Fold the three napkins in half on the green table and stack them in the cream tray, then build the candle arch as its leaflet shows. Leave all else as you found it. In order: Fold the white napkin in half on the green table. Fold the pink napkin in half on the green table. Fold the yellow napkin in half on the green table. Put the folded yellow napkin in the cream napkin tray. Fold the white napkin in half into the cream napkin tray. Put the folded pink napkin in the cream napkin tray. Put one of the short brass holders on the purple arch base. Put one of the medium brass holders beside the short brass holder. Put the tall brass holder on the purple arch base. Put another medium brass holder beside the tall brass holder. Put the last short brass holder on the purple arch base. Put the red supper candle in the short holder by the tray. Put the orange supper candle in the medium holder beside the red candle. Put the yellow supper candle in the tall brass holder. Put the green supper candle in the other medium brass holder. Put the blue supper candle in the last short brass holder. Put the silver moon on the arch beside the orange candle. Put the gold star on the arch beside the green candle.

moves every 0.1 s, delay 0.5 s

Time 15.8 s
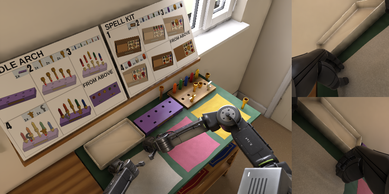C546 R507771413500600501435499576000t514539599i518549603m503553603r490552602l477554592e590692402 L473771384500600500565500424023t512478604i517443605m503443605r490442602l476441592e468701297

Ri500503501 L500502499t499509502i500497501m500500501r500497500l500497500
Ri500502501r500499500l500499500 Lt499514505i500496502m500499501r500498500l500498500
R501503499t500503500i500499500m500499500r500495500l500494500 L500502499
Rt501510497i500495498m500497499r500494500l500493500 Li500497501
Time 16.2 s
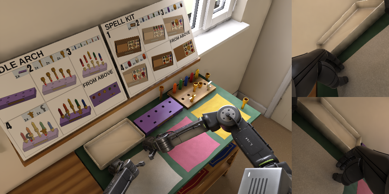C546 R507771413500600501435499576015t513525604i517553605m503554605r490555602l477557592e590692402 L473771384500600500565500424014t513471604i517446605m503444605r490447602l476446592e468700297

Rt502517494i500491497m500495498r500495500 L500503499t500505501m499499501
Rt501514496i500492498m500496499r500497500 Lt500503501r500501500l500501500
Rt502516493i500490496m500496498 Lt500499500i500499501r500505500l500505500
R501502499t502515492i499488495m500495498r500498500l500498500 Lt501492498i500503500m500501500r500506500l500506500
